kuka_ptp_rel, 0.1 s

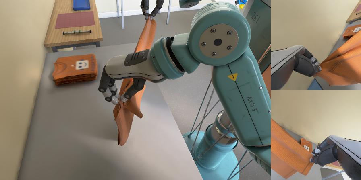R joints 47 37 -41 137 20 -115 63, 436 -200 377, 20 -4 -98, 95 -21 21, 0, tips 15 38 125, 22 50 126, 4 51 126. L joints 39 23 -11 114 28 -94 12, 533 227 377, 20 -4 -98, -96 21 -20, 0, tips 16 -41 123, 18 -56 125, 4 -55 125. Torso joints 450. Base. Camera 509 475 652, -2 -70 -72, -100 3 0

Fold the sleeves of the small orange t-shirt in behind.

R: PTP_REL {A1 -0.18, A2 0.12, A3 0.03, A4 -0.20, A5 -0.10, A6 0.38, A7 -0.09}
L: PTP_REL {A1 -0.27, A2 -0.01, A3 0.19, A4 -0.18, A5 0.22, A6 0.66, A7 -0.29}
